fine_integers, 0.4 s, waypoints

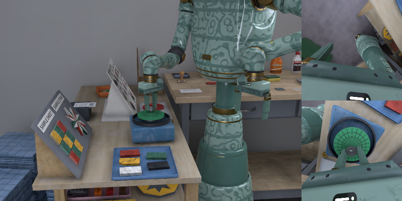R 396 -90 143, 0 1 -100, 100 10 1, 33. L 280 373 221, 0 0 -100, 0 -100 0, 110. Base. Camera 1246 1110 622, -55 -78 -29, -81 58 -1
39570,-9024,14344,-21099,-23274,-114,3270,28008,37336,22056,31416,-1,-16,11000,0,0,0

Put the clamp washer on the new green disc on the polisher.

39619,-9052,13326,-21100,-23282,-122,2271,28003,37337,22054,31415,-1,-12,11000,-6,10,0
